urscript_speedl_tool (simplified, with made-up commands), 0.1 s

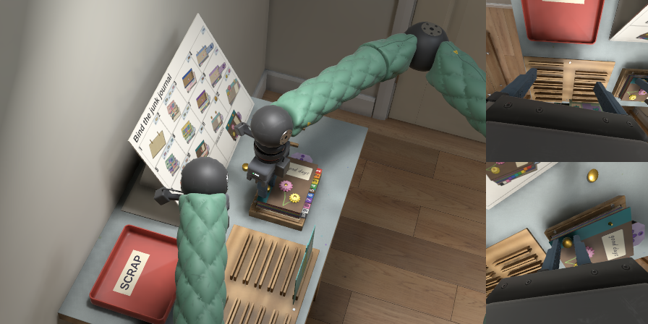R 96 1464 1116, 0 100 0, 51 0 86, 26. L -35 1360 888, 0 100 0, 48 0 88, 110. Base. Camera 1524, 2 78 63, 100 -3 0

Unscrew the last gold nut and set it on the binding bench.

right: speedl(in_tool([0.003, -0.004, -0.006, 0.02, 0.02, 2.07]), a=5)
right: rq_move(195)
left: speedl(in_tool([0.000, 0.000, 0.000, 0.00, 0.00, 0.00]), a=5)
left: rq_move(0)
set_base([0.000, 0.000, 0.00])
